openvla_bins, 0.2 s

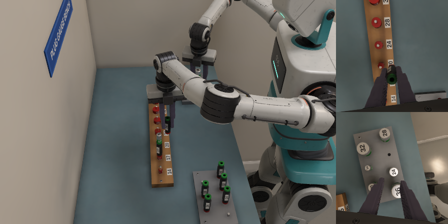R 134 -137 1561, 7 62 78, 95 19 -24, 37. L -1 43 1300, 2 76 64, 99 -11 9, 19. Base. Camera 991, 0 -76 -65

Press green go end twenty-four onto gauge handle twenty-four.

135 121 143 135 132 130 74 112 117 151 130 133 134 19 128 128 128
